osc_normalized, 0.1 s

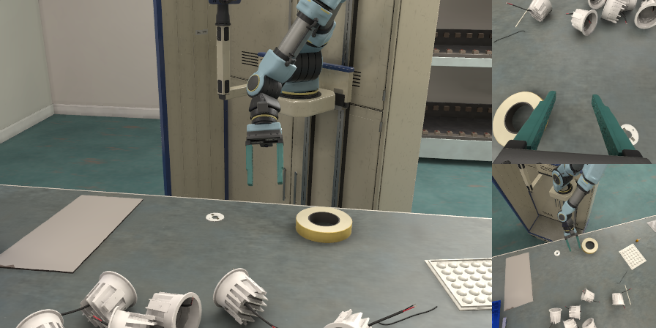R 417 -534 894, 48 -45 -75, -77 -63 -12, 59. Camera 1192 -1329 1370, -68 64 -37, 69 73 0

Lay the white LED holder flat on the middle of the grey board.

[-0.146, -0.043, -0.044, 0.002, 0.036, -0.099, -0.48]
